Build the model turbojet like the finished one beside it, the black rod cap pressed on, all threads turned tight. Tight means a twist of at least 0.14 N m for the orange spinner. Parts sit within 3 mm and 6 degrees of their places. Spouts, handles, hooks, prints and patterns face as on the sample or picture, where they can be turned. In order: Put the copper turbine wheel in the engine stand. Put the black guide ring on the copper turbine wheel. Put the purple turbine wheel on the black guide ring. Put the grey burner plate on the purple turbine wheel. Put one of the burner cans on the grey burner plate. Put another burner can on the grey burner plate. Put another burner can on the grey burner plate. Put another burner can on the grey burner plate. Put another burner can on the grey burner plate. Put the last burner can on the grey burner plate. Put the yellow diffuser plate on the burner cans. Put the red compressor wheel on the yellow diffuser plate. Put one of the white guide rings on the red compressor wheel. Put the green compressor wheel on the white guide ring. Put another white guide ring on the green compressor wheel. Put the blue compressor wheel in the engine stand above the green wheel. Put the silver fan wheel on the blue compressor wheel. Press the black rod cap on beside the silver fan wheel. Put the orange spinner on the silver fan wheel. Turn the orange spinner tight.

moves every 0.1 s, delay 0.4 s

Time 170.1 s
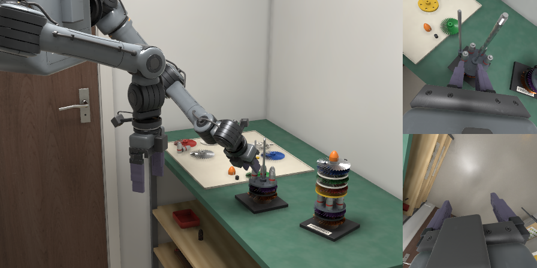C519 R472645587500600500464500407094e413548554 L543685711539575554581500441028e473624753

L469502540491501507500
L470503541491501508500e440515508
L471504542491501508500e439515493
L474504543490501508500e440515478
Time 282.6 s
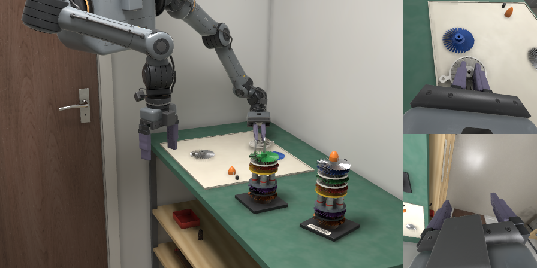C519 R475645637500600500437500422094e409548623 L563710841503565424400500496019e516604859

L507483448500486500500
L508483449500486500500
L508483449500486500500
L507483449500486500500
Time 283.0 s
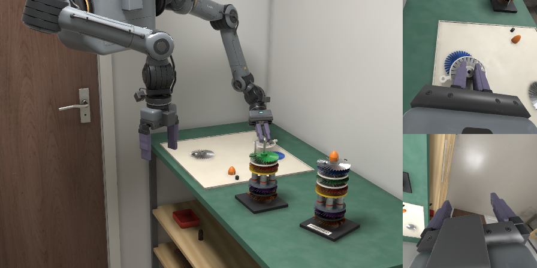C519 R475645637500600500437500422094e409548623 L566702821518564425403500477019e524586864

L508482450499486500500
L507483451499486500500
L507483450500486500500
L508483451500486500500
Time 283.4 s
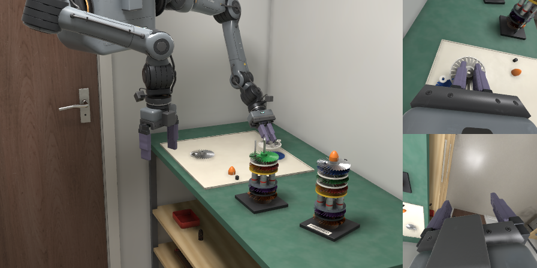C519 R475645637500600500437500422094e409548623 L570695799533564431410501457019e527579865

L507484455500487500500
L505489466500490500500
L503493479500493500500
L501496490
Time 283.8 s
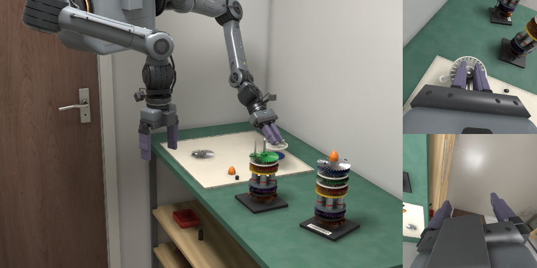C519 R475645637500600500437500422094e409548623 L573687776547564439421500438019e528581863

hold
hold
hold
hold
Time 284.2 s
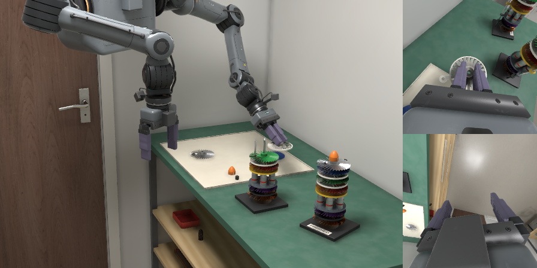C519 R475645637500600500437500422094e409548623 L575683763555564446430500428019e529588859

R500499500
R500495500e500495500 L501495501e499495500
R500487500e500487500 L501486500e499487500
R501480500e500480500 L500480500e500480500
R500478500e500478500 L500478500e500478500
R500480500e500478500 L500480500e500480500
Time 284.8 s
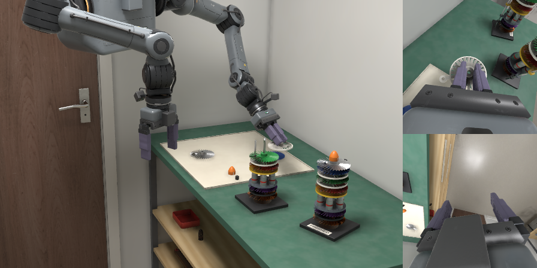C519 R475644637500600500437500422094e409548623 L575682763555564446430500428019e529588858

R500486500e500485500 L500486500e500486500
R500494500e500494500 Le500493500
hold
hold
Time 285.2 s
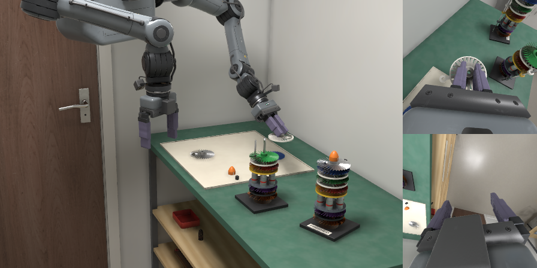C519 R475635637500600500437500422094e409540623 L576673763555564446430500428019e529580859

L500498499
L498495495500497500500
L496491489500494500500
L492484478500490500500
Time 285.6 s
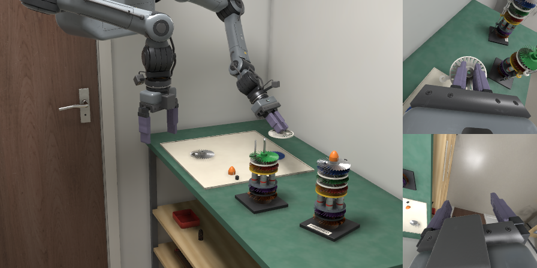C519 R475633637500600500437500422094e409536623 L575671763555564446430500428019e529576858

L490477470500485500500
L488475466500483500500
L487476465500482500500
L488478466500483499500
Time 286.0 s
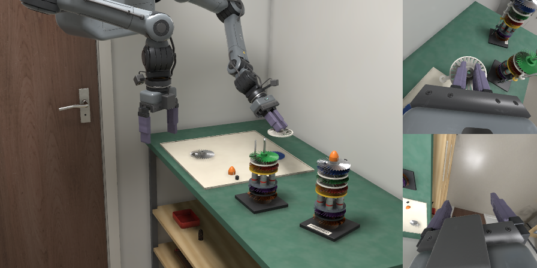C519 R475633637500600500437500422094e409536623 L574668760558564450435500424019e529577858

L488482469500484499500
L489487474500487500500
L491491479500490500500
L493494482501491500500
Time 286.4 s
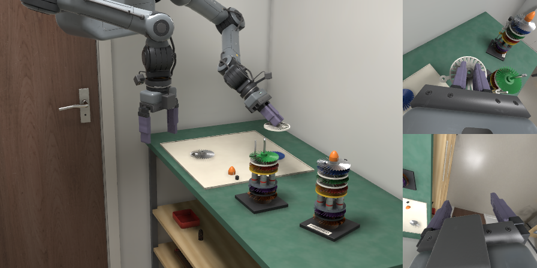C519 R475633637500600500437500422094e409536623 L569657745569564466456500410019e530589849

L494494482501492500500
L494494480500491500500e528471444
L491494473500487500500e518475442
L487494466501484500500e505487440
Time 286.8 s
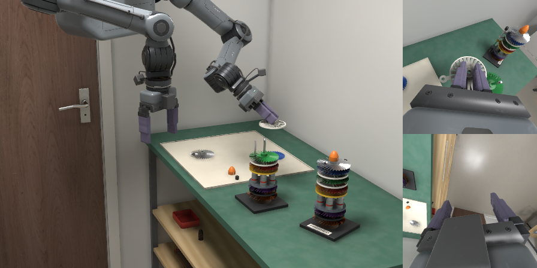C519 R475633637500600500437500422094e409536623 L564652734574564479473499404019e535598827

L485498467501485500500
L488503475500488500500
L493509486
L497513494500498501500
